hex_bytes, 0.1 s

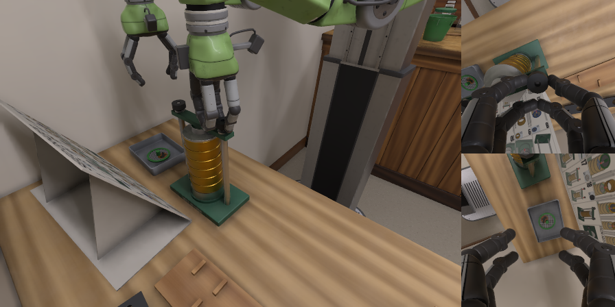R -187 202 589, 0 100 0, -88 0 -47, 60, tips 18 -38 147, 18 38 147, -18 38 147, -18 -38 147. L -34 222 386, 0 100 -1, 39 -1 -92, 23, tips 19 18 147, 18 -20 147, -18 -7 142, -18 5 142. Camera 464, -2 60 80, 100 3 0

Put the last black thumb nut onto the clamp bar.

7FF80080080080080084D8008008008008008008008008008008008008057D07FF7FD807AD1F13800800800800800800800800800800800800
